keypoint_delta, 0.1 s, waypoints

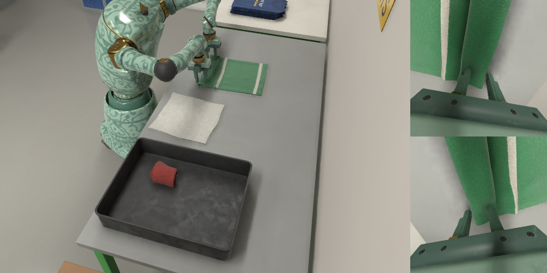R -10 1043 1396, 10 99 -3, 96 -10 -25, 35. L 45 1042 1607, 10 100 -2, -96 10 25, 36. Base. Camera 1063, 1 72 69, 100 -1 0

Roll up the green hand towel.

R495500502517498494486501502 L498500501514499496480503505 B500500500
